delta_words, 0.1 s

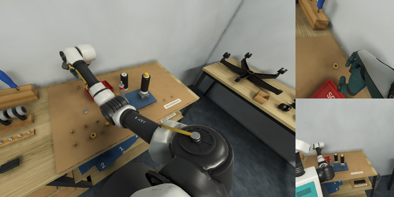R -357 463 519, 0 100 0, -89 0 45, 18, tips 17 24 107, 17 69 108, 7 44 74, -10 40 66, -22 39 60. Base. Head -51 42. Camera 555, 10 74 66, 99 -13 0

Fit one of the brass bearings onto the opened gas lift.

R left 11 down 12 away 3 cw 3 close 1t499500500i500499500m500500500r500500500l500500500 B500500500
